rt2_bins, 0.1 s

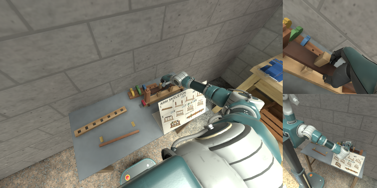R 525 -450 159, 3 -3 -100, 100 -6 3, 33, tips 16 25 124, 23 72 126, 6 74 124, -10 43 56, -22 42 51. Base. Head -27 56. Camera 116 -39 866, 50 -25 -83, -45 -89 0

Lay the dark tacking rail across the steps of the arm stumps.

0 128 128 119 128 128 128 205 128 128 128 128 128 128 128 128 128 128 128 128 128 128 128 128 128 128 128 128
